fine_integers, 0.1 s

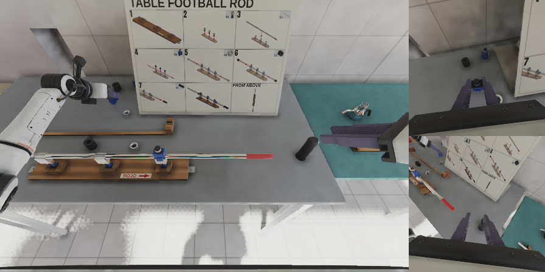R 433 -332 988, 58 40 -71, 57 -82 0, 38. L 739 390 869, 70 -3 -71, -5 -100 0, 31. Base. Head 0 52. Camera 145 0 1351, 62 0 -79, 0 -100 0
43274,-33209,98791,-25860,-8101,-10633,3785,73877,38962,86918,28881,-730,11925,3085,0,0,0,-2,9073

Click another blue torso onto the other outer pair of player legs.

43257,-33208,98806,-25870,-8100,-10639,3785,69356,40556,88455,28821,-704,11898,0,-25,-1,0,-15,9056
